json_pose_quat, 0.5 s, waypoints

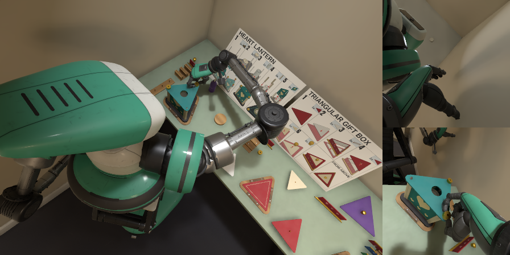R 482 -174 130, 0 1 -100, -15 99 1, 2, tips 7 34 106, 28 59 108, 7 44 71, -10 41 64, -21 40 57. L 223 304 240, 53 65 54, 3 62 -78, 96, tips 15 12 123, 21 -106 124, 4 -106 125, -13 -107 122, -28 -104 102. Base. Camera -99 -195 945, 40 0 -92, 22 -97 10
{"right": {"position": [0.482, -0.174, 0.130], "rotation": [0.002, -0.077, 0.997, 0.004], "gripper": 0.002, "thumb": [0.007, 0.034, 0.106], "index": [0.028, 0.059, 0.108], "middle": [0.007, 0.044, 0.071], "ring": [-0.010, 0.041, 0.064], "little": [-0.021, 0.040, 0.057]}, "left": {"position": [0.223, 0.304, 0.240], "rotation": [0.868, -0.413, 0.243, -0.133], "gripper": 0.096, "thumb": [0.015, 0.012, 0.123], "index": [0.021, -0.106, 0.124], "middle": [0.004, -0.106, 0.125], "ring": [-0.013, -0.107, 0.122], "little": [-0.028, -0.104, 0.102]}, "base": [0.000, 0.000, 0.000]}

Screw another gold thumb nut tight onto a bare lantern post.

{"right": {"gripper": 0.000, "thumb": [0.016, 0.036, 0.104], "index": [0.021, 0.057, 0.106], "middle": [0.007, 0.044, 0.070], "little": [-0.022, 0.040, 0.056]}}
